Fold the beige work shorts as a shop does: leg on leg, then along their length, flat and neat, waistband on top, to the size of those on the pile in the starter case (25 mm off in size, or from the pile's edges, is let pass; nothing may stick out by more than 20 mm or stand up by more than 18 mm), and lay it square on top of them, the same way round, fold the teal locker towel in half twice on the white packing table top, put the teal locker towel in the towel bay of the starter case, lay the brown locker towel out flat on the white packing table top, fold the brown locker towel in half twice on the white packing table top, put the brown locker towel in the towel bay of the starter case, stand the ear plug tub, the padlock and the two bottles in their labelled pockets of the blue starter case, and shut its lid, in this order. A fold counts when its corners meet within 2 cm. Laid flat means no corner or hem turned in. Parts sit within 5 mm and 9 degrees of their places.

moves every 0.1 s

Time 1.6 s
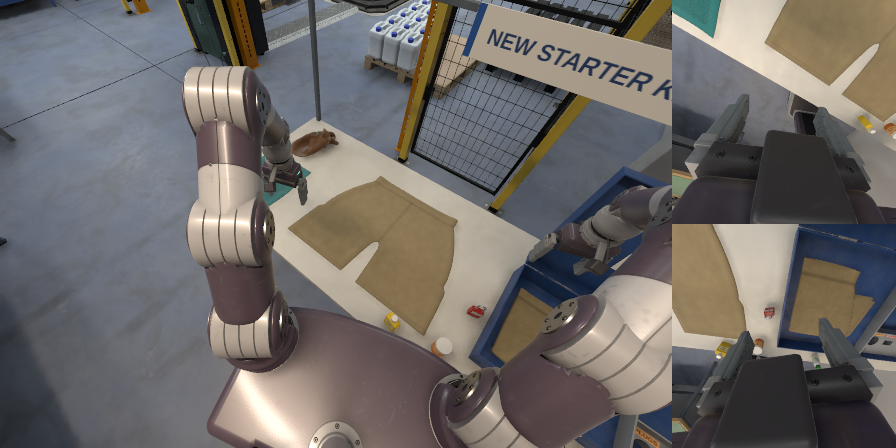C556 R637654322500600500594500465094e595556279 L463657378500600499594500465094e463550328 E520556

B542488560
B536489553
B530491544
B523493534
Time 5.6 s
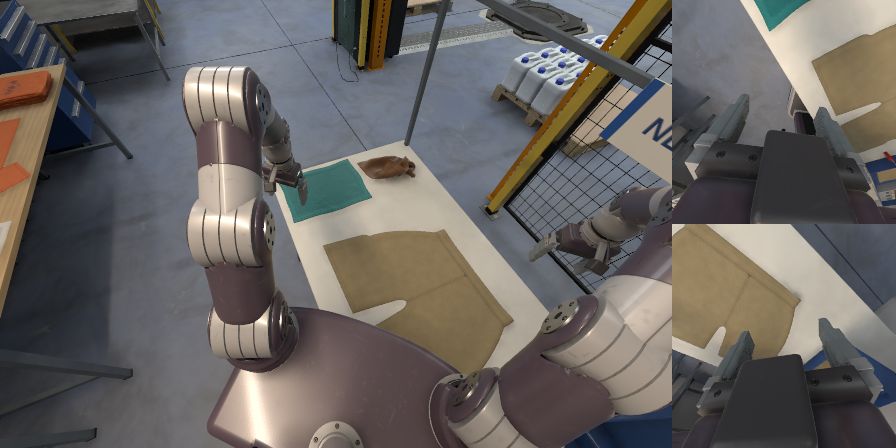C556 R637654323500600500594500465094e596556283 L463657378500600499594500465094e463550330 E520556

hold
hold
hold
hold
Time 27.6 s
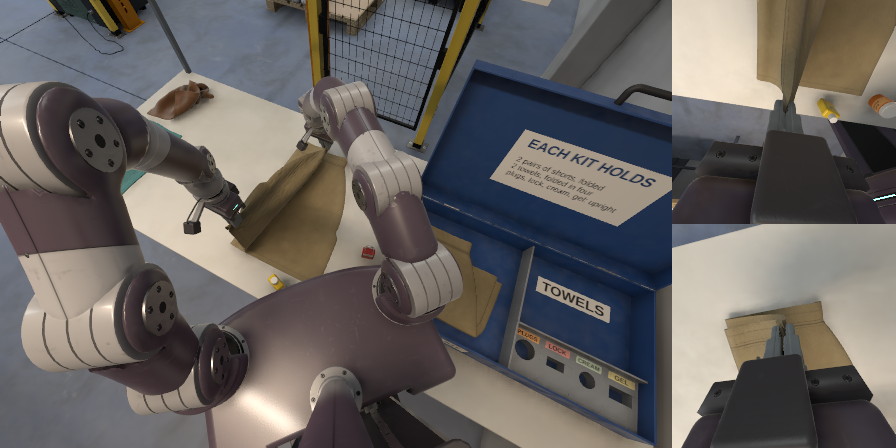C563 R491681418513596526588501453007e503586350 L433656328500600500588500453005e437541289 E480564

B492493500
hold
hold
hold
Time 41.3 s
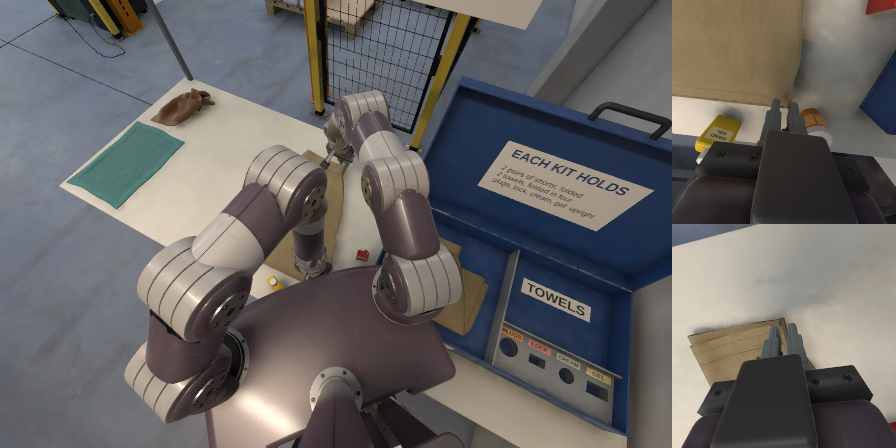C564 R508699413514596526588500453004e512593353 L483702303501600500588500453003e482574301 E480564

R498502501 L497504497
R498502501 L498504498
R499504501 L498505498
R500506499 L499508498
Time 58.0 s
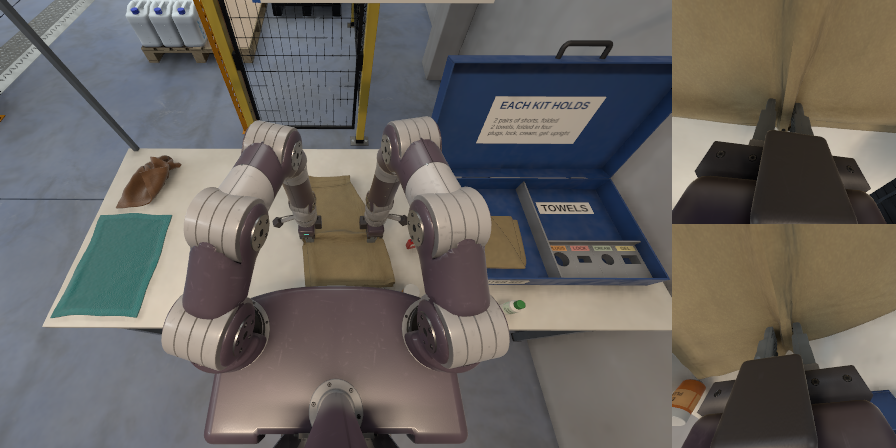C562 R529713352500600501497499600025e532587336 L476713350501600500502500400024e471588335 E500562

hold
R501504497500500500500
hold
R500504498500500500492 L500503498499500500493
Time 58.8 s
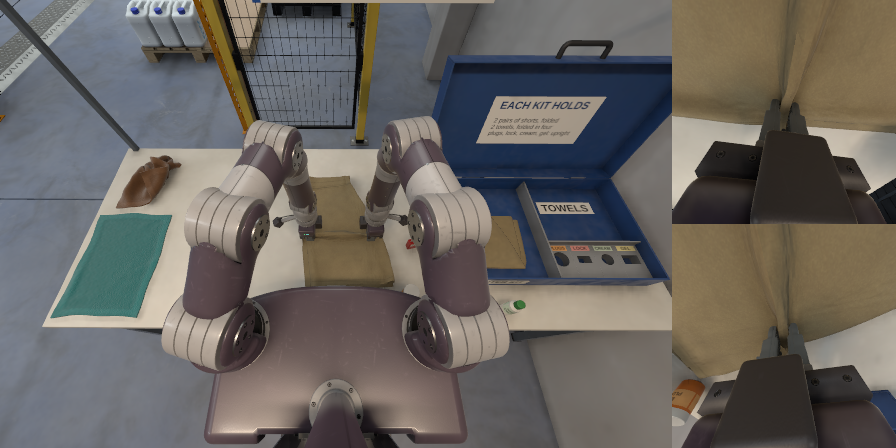C562 R529712352500600501497499600015e532587336 L476713350500600501502501400014e472588334 E500562

R500504497499500500492 L499503497500500500493
R501505498499500500494 L499504498500500500494
R501505498500500500494 L499503497499500500494
R501505498500500500494 L499504497499500500494
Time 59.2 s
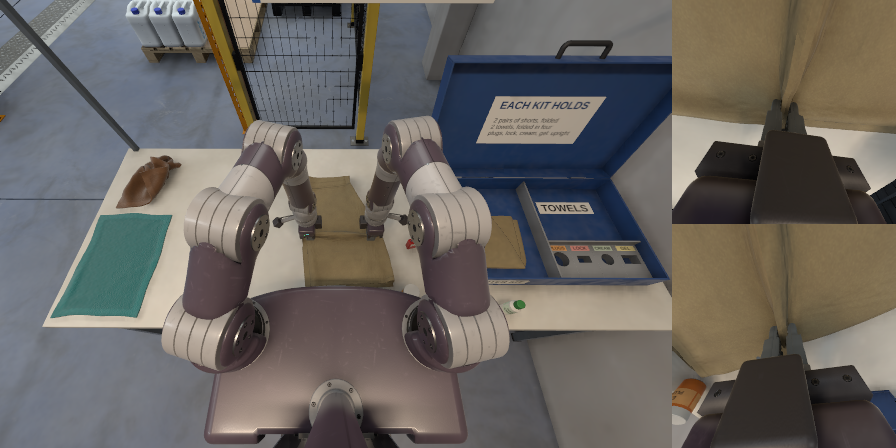C562 R529712352500600500497500600012e532587337 L476713351501600501502501400011e471588335 E500562

L499504498499500501500
hold
hold
hold
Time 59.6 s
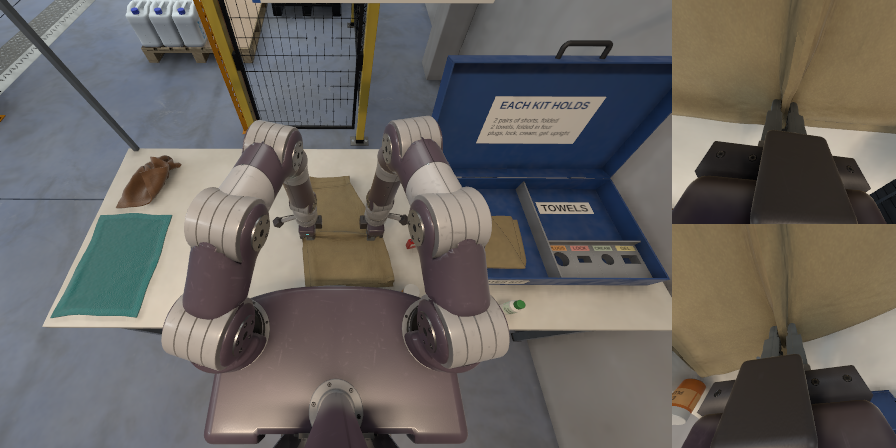C562 R529712352500600500497500600012e532587337 L476713351500600501502501400011e472588335 E500562

hold
hold
R501499497 L499498497
R501493497 L499492497
R500488498500500500494 L499486498499500500500
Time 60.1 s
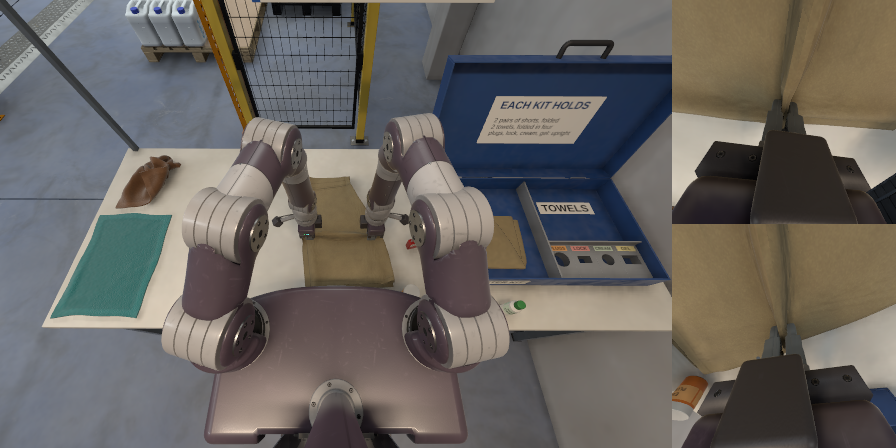C562 R529710351500600500497500600010e532585335 L476711350500600501502501400010e471586333 E500562

R500483498500500500495 L499482498
R500479498500500500495 L500479498
R500477498 L500477499
R500476499 L500476499
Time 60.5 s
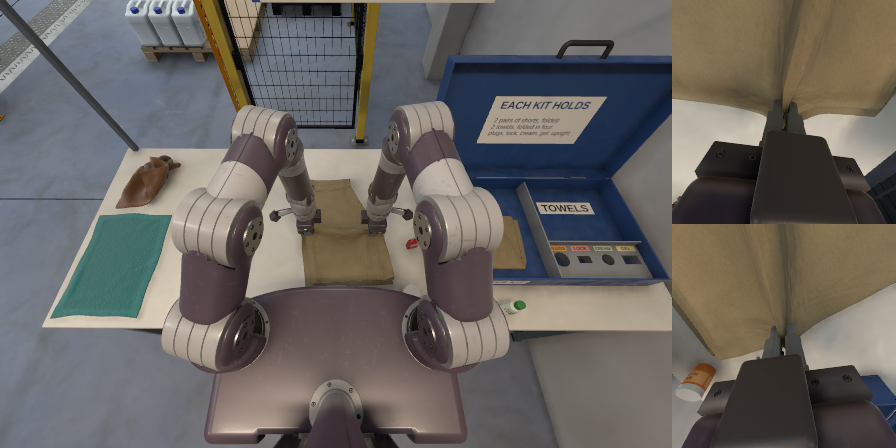C562 R529701350500600500497500600010e533577333 L476701350500600501502501400009e471578331 E500562

R500475499500501499500 L499475499500500500500
R500473499501501499500 L499473500501501500500
R500472499502501500500 L500472500502501500500
R500471499502501500500 L500471500502501500500
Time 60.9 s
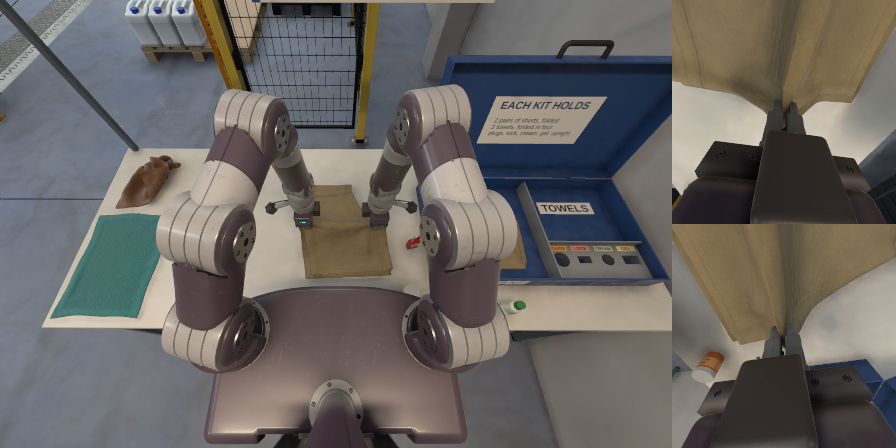C562 R529689350500600503499497600010e533567327 L476690350500600503501503400009e469567326 E500562

R500470499502501500500 L500470500502501501500
R500469499502501500500 L500469500502501501500
R500469499502502500500 L500469501502502500500
R500469499502502500500 L499468501502502500500
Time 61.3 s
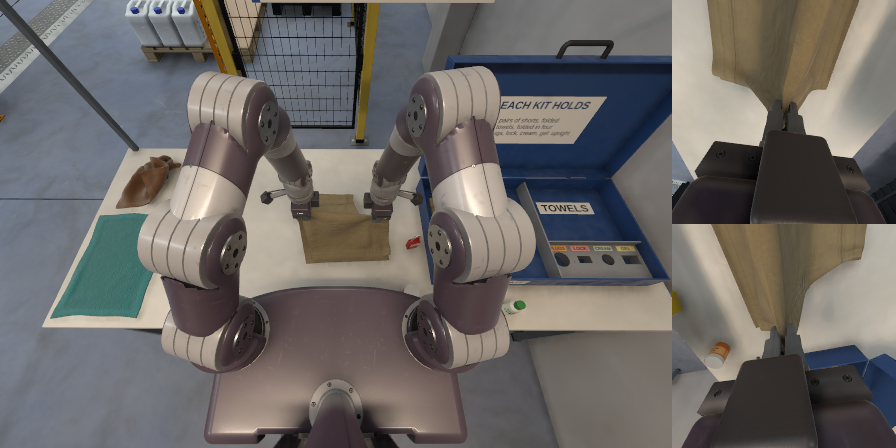C562 R529675350500600506501494600010e534556320 L476676351500600507499507400009e467557319 E500562

R500468499502501500500 L499467501502501500500
R500468499502501500500 L500468501502501500500
R500468499502502500500 L500469502502501500500
R500469499503502500500 L499469502503501500500
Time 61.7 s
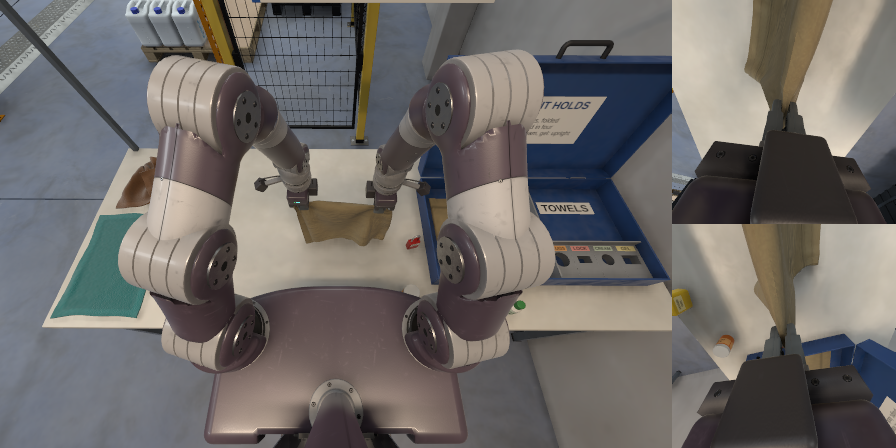C562 R529661350500599510503490599010e536546310 L476662352501599510497510401009e465547310 E500562

R500470500504501499500 L499469502504501501500
R500470502505500499500 L500469504505501501500
R500471503506500500500 L500471505506500500500
R500472506507500500500 L500471506507500500500
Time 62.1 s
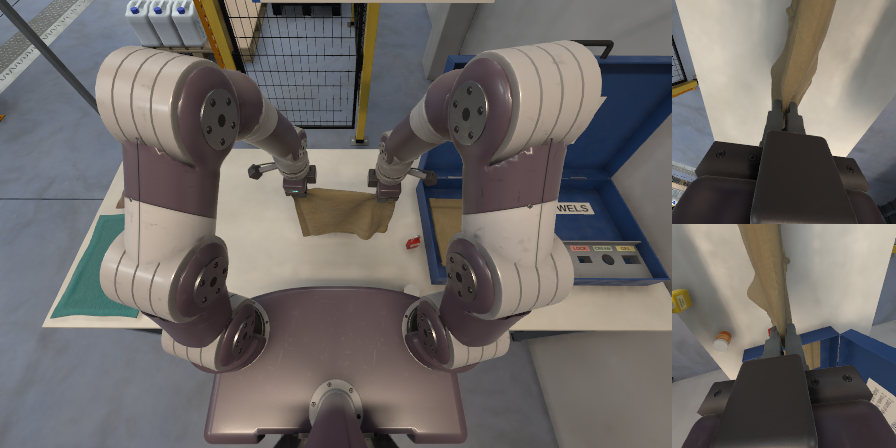C562 R529649352500598519504481598010e538538300 L476649354501598519496519402009e463540301 E500562

R500473507507500499500 L499472507507500500500
R500474508507500499500 L499474508506500500500
R500475509506500500500 L500476508506500500500
R500477510506500500500 L500477509506500500500
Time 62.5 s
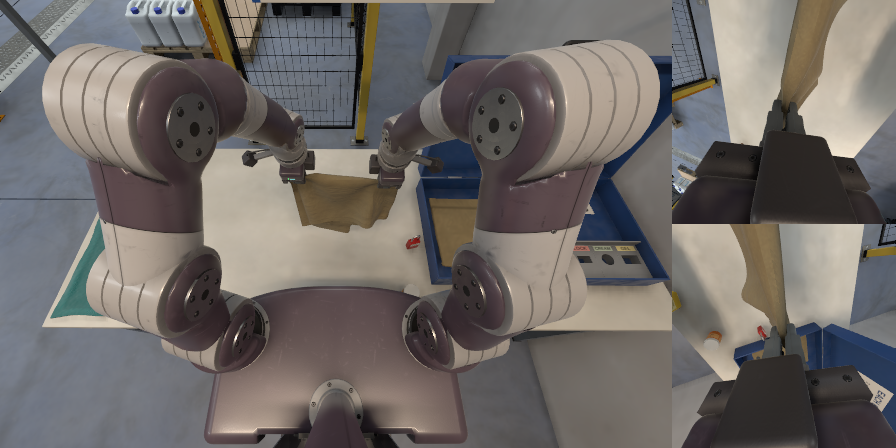C562 R529637356501596528504472596010e539534292 L476638358501596528496528404008e460536294 E500562

R501478510506500500500 L500478509506500500500
R500480509505500500500 L500480507505500500500
R500482508505500499500 L500481506505500500500
R500484507505500499500 L499483506505500500500
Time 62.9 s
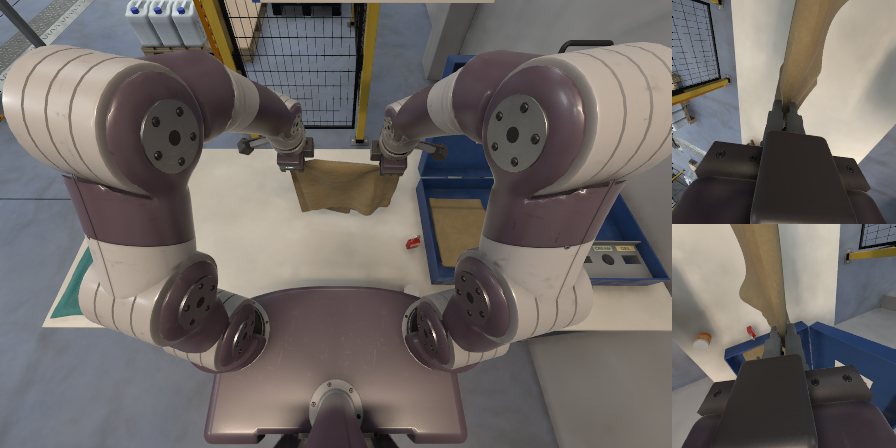C562 R529629360501594535503465593010e540532287 L476630362501594535496535406008e459533289 E500562

R500487505504500500500 L499487505504500500500
R500492502 L500492503
hold
hold
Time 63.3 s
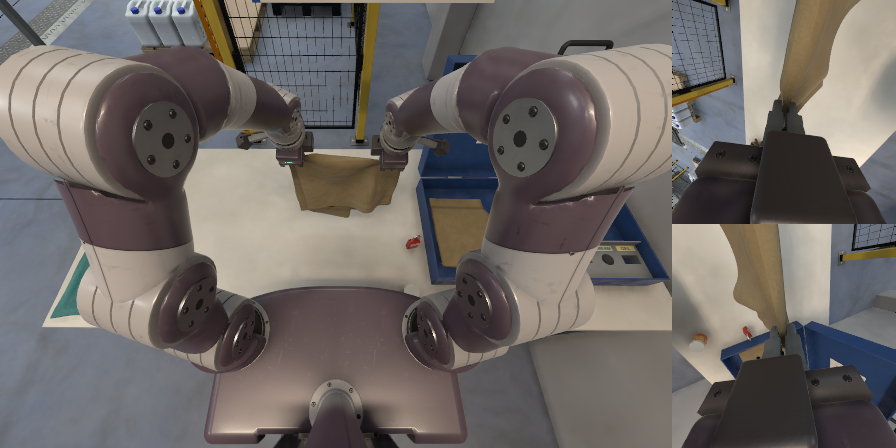C562 R529627361501593537503463593010e540531286 L476628363502593537496537407008e458533288 E500562

hold
hold
hold
R501499499 L500498498
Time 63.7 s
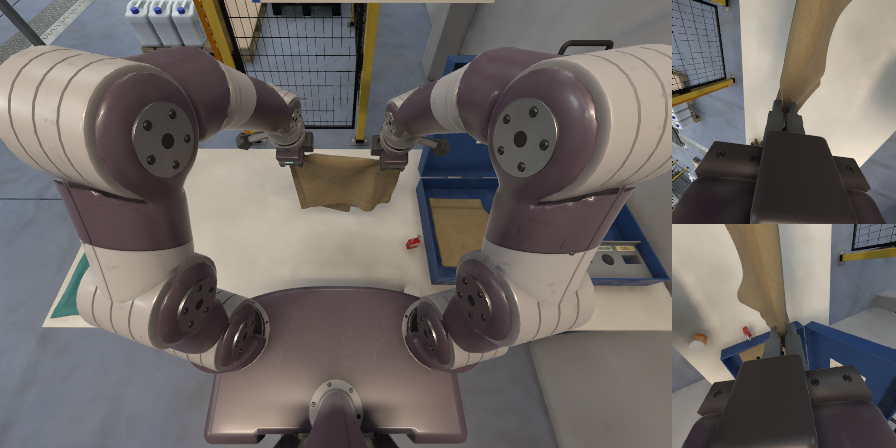C562 R529627361501593538503462593010e540531286 L476628363502593537496537407008e459533288 E500562

R501499499
hold
hold
hold
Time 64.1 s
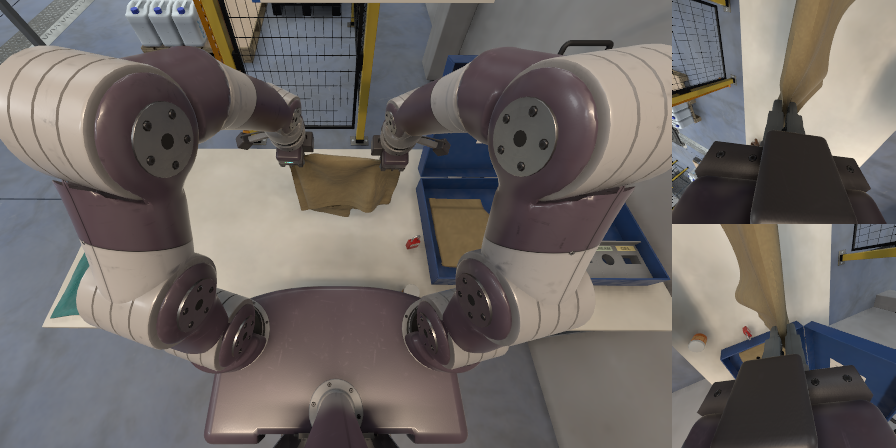C562 R529627361501593537503463593010e540531286 L476627363502593537496537407008e458533288 E500562

hold
hold
hold
hold
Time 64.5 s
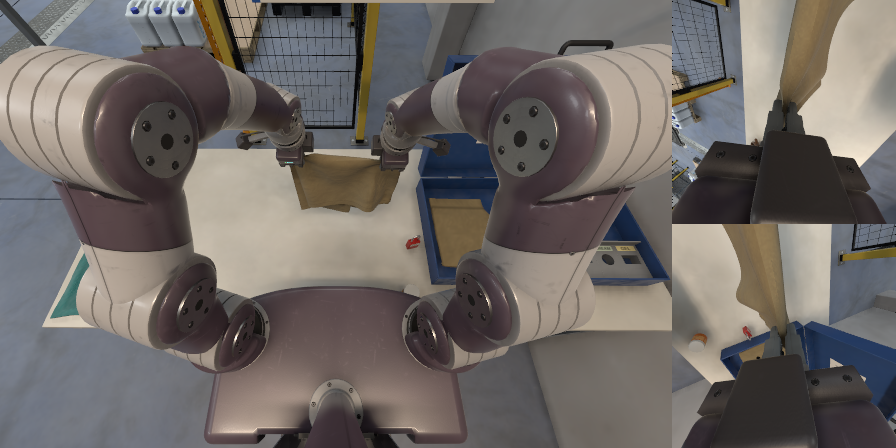C562 R529627361501593537503462593010e540531286 L476627363502593537496537407008e458533288 E500562

hold
hold
hold
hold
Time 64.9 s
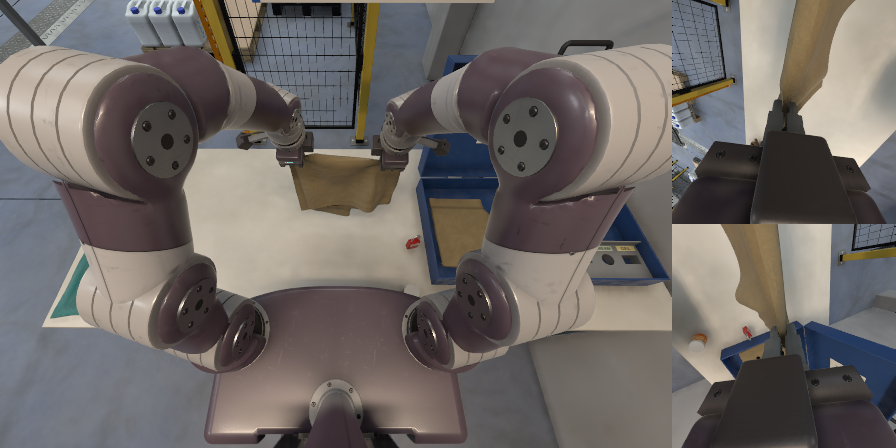C562 R529627361501593537503463593010e540531286 L476627363502593537496537407008e458533288 E500562

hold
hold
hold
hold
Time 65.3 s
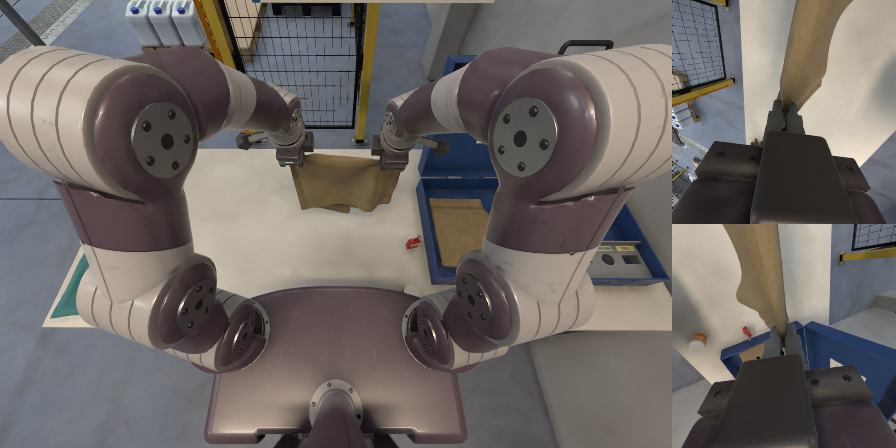C562 R529627361501593537503463593010e540531286 L476627363502593537496537407008e458533288 E500562

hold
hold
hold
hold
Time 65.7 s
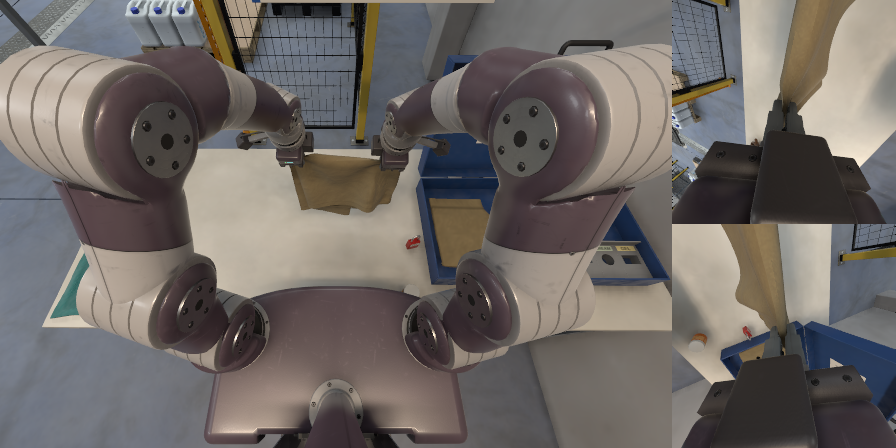C562 R529627361501593537503463593010e540531286 L476627363502593537496537407008e458533288 E500562

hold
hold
R501497502500501498500 L500497502
R501496506500501497500 L500496506501499501500
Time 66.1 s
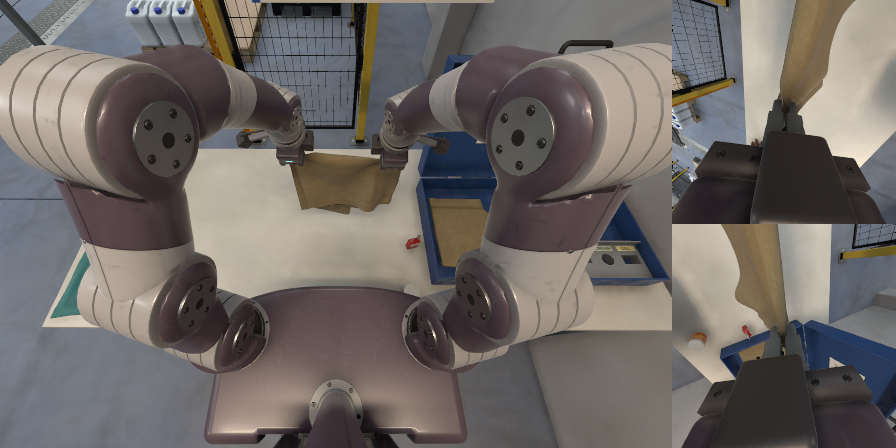C562 R529626363503593537503463593010e540532286 L476627364501593538497538407008e459533288 E500562

R501495509501501496500 L500495509
R502495510501502496500 L500495510500500501500
R502494511500502496500 L499494510500500501500
R502494510500502495500 L499494510
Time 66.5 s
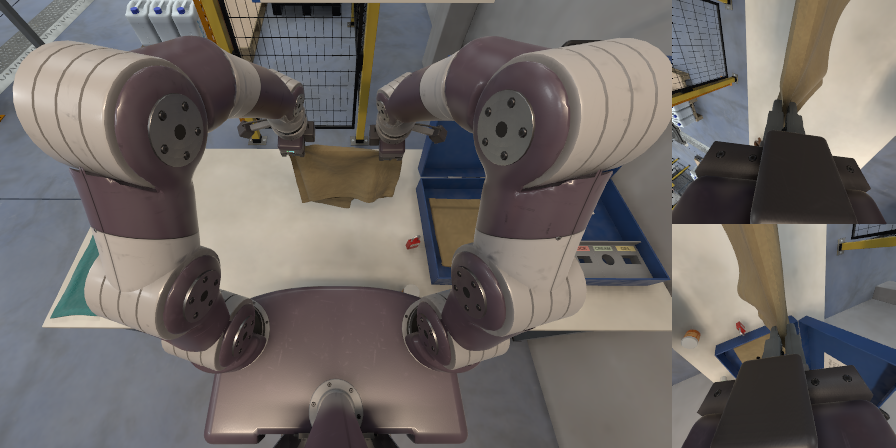C562 R530625367509593537503463593010e539533289 L476625369500593537496537407008e459534291 E500562

R502495508501502495500 L499495508501499501500
R502496506 L499495506
R501498503500501498500 L499497503
R501499500
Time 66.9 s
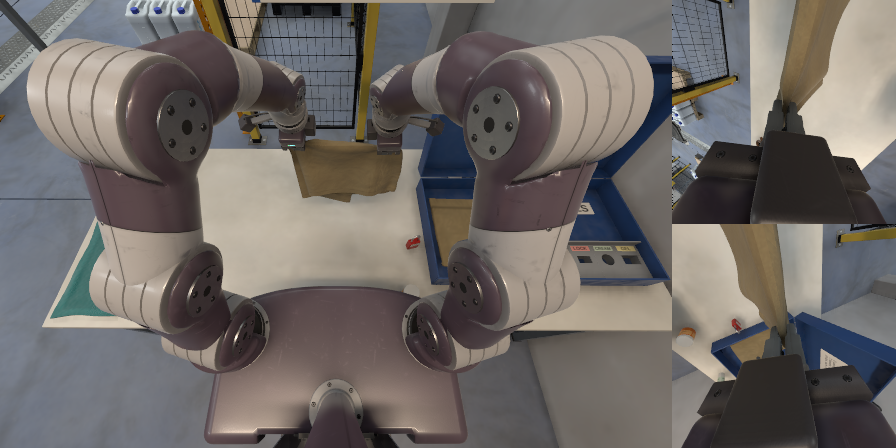C562 R530624370513592537504462593010e538534292 L476624372499593538497538407008e460534293 E500562

L499499499500500501500
hold
hold
hold
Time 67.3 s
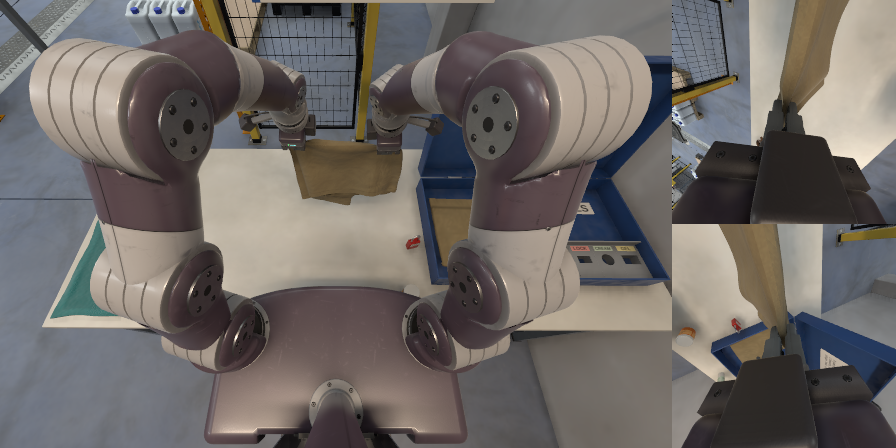C562 R530624370513592537504462593010e538534292 L476624372499593537496537407008e460534293 E500562

hold
B500496500
B500488500
B500479500
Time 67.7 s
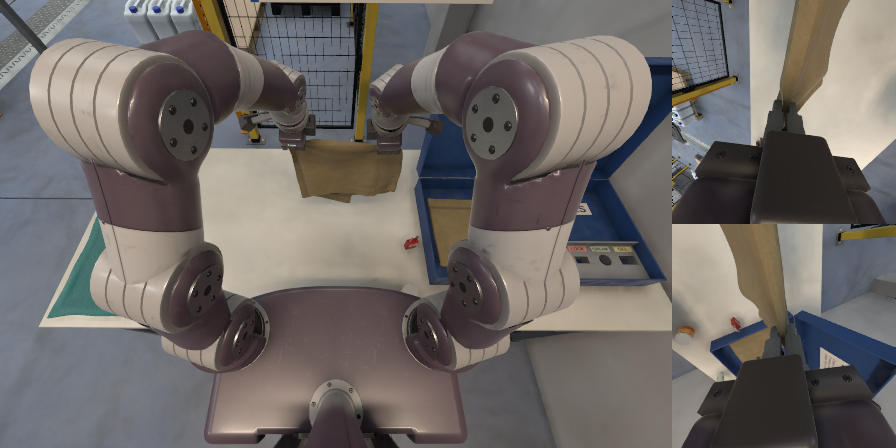C562 R531623370514592537503462593010e538534292 L477624372499593537497537407008e461534293 E500562

B500470499
B500462499
B501455499
R503499498 B501449499
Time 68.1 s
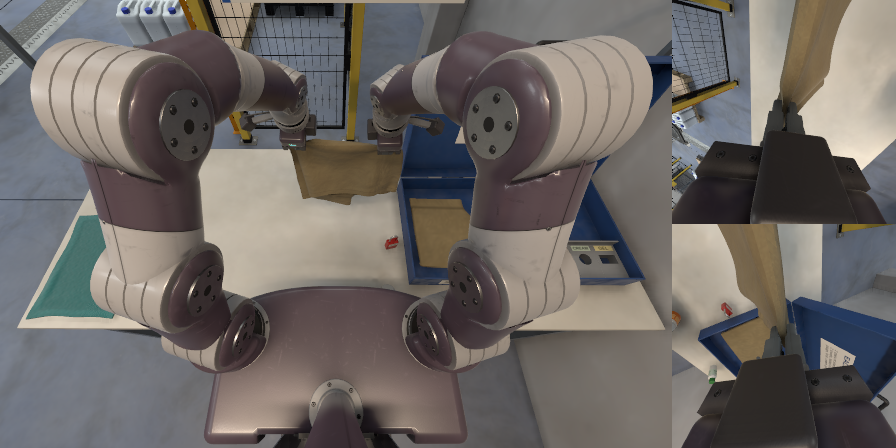C562 R530624370514592537504462593010e535534292 L477624372499593537496537407008e458534293 E500562

B500444499
B500439499
B501435498
B501432498
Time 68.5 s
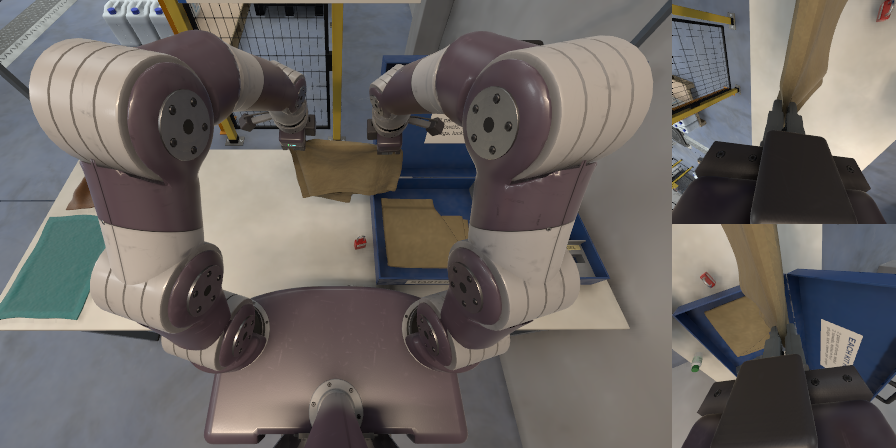C562 R530623370514592537504462593010e534534292 L477624372499593537497537407008e457534293 E500562

B500431498
B500431498
B501432499
B501434499
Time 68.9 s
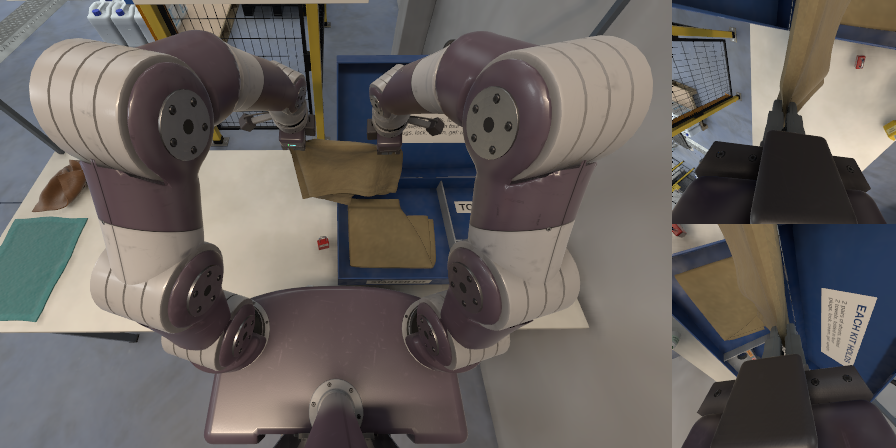C562 R530624370513592537504462593010e533534292 L476624372499593537496537407008e456534293 E500562

B500436499
B500441499
B500446499
B500452499
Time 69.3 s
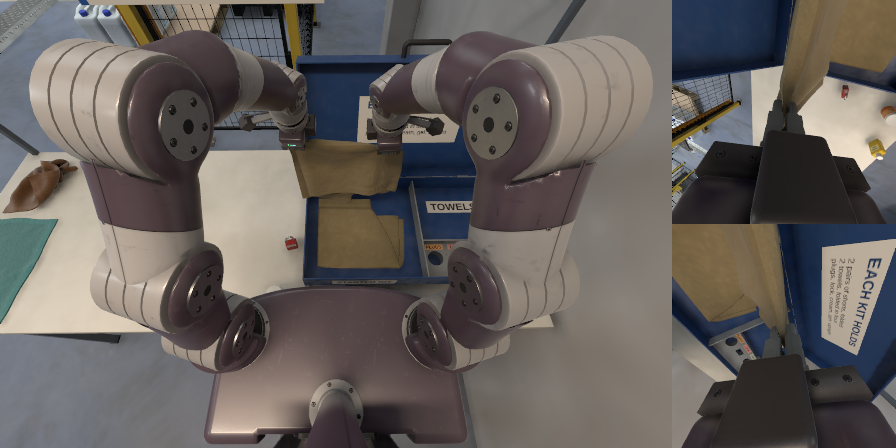C562 R530624370513592537504462593010e534534292 L476624372499593537496537407008e456534293 E500562

B500459499
B501467499
B501475499
B500483499
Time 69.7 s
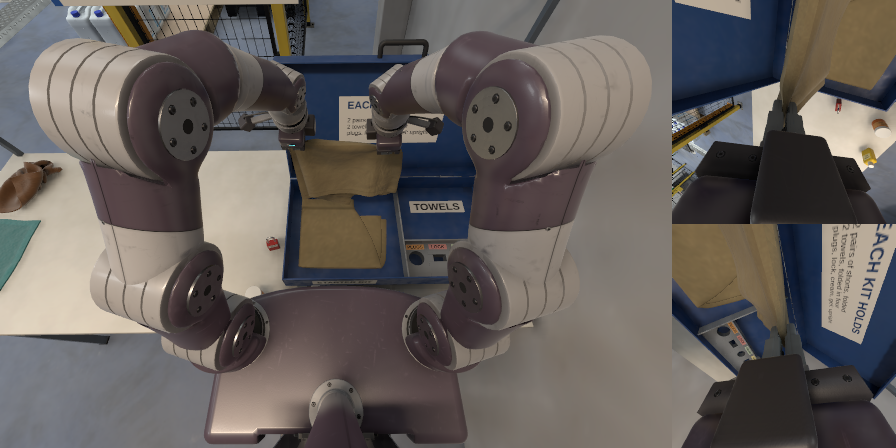C562 R530624370513592537504462593010e536534292 L476624372499593537496537407008e458534293 E500562

B500492500
hold
hold
hold
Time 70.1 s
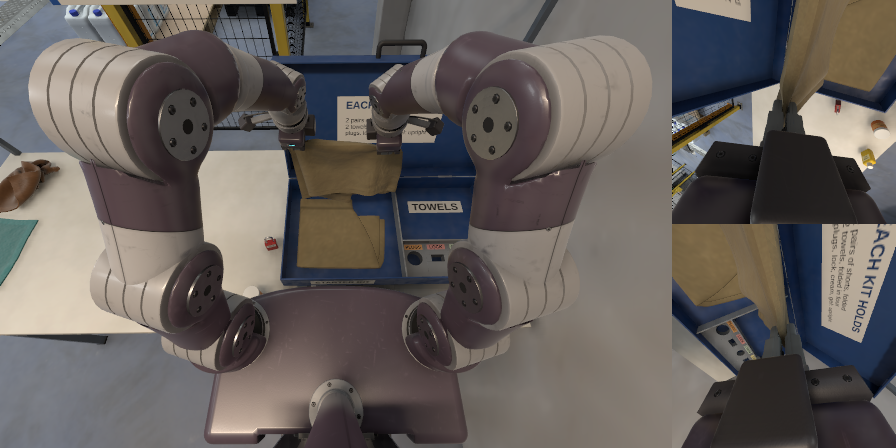C562 R530623370514592537504462593010e538534292 L477624372499593537497537407008e460534293 E500562

hold
hold
hold
hold
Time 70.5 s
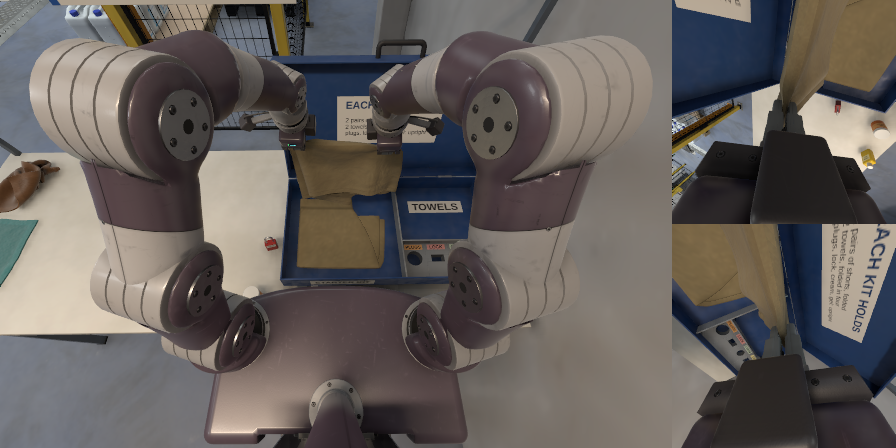C562 R530624370513592537504462593010e537534292 L476624372499593537496537407008e460534293 E500562

hold
R499499499 L499499499
R500499499 L500499499
hold
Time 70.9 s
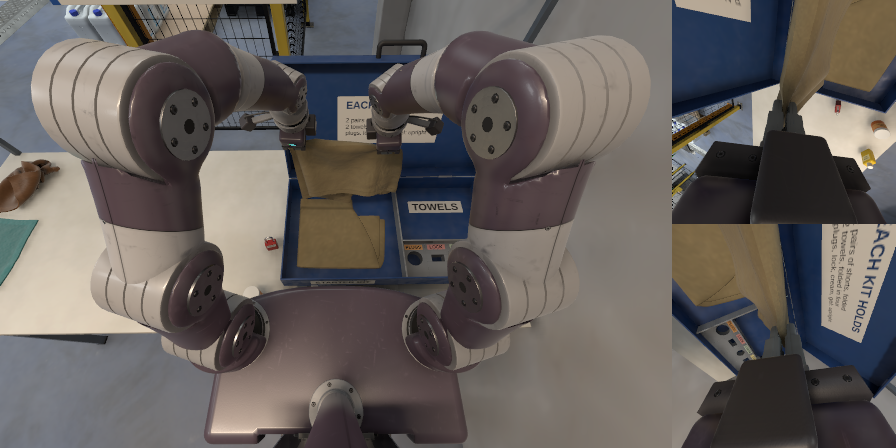C562 R530624370514592537504462593010e538534292 L477624372499593537497537407008e460534293 E500562

hold
hold
hold
hold
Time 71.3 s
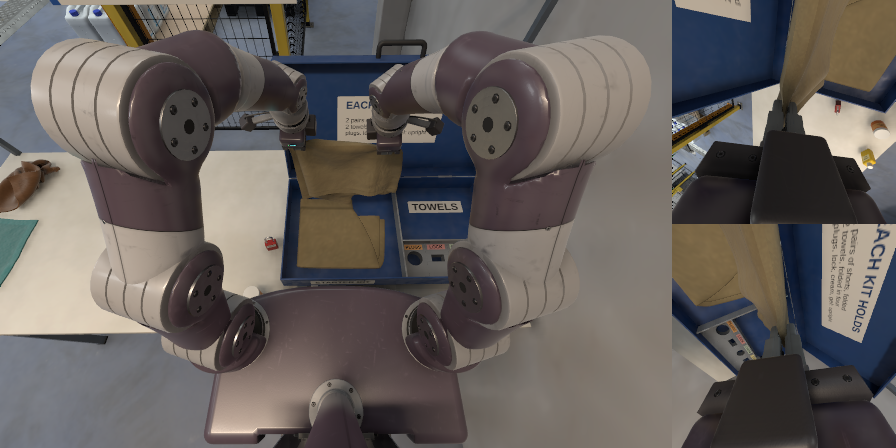C562 R530624370514592537504462593010e538534292 L477624372499593537497537407008e460534293 E500562

hold
hold
hold
hold
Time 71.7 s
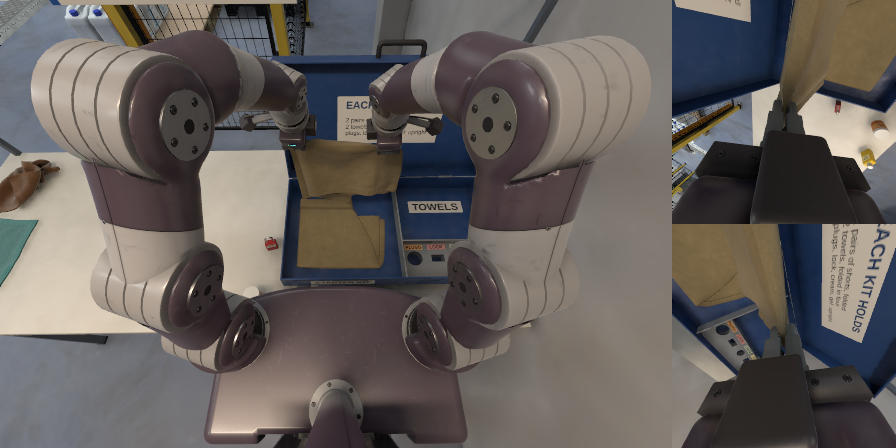C562 R530624370514592537504462593010e538534292 L477624372499593537497537407008e460534293 E500562

hold
hold
hold
hold
hold
